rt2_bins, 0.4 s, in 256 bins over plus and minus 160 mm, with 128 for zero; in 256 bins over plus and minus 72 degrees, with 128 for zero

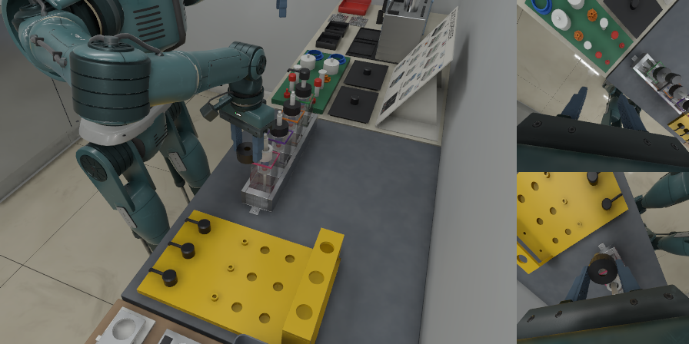R 357 -104 206, 0 0 -100, -95 31 0, 46. L 239 419 316, 1 1 -100, 47 -89 0, 56. Base. Camera 629 -689 740, -28 68 -68, 92 39 0

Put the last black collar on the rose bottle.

0 136 175 149 128 129 183 168 128 128 128 128 128 128 126 128 128 128
